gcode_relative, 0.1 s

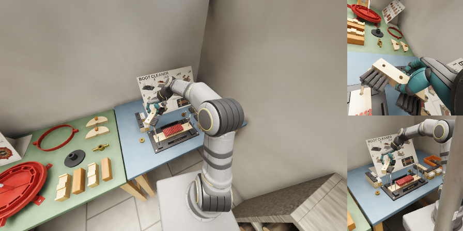R 497 146 174, -17 12 -98, 58 81 -1, 24, tips 12 20 104, 19 57 105, 5 57 105. Base. Camera 17 140 658, 66 -16 -74, -23 -97 0

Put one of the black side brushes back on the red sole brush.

G91 G1 X-14.5 Y10.5 Z-0.3 A0.1 B-0.1 C8.7 S9.6
